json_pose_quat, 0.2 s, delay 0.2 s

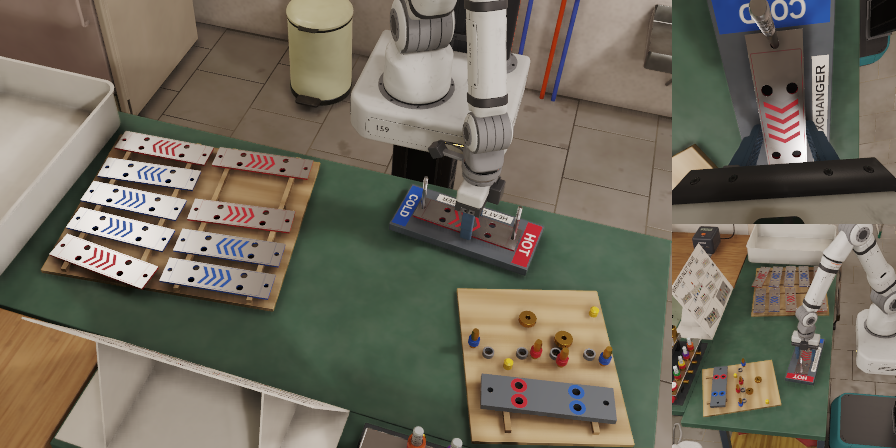R 388 196 33, 1 0 -100, -99 12 -1, 54. Base. Camera 1456 285 1156, -64 -22 -74, -32 95 0
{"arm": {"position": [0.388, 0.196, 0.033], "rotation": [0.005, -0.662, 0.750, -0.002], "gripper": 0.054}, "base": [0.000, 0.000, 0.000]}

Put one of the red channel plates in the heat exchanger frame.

{"arm": {"position": [0.389, 0.196, 0.031], "rotation": [0.002, -0.662, 0.750, -0.004], "gripper": 0.069}}
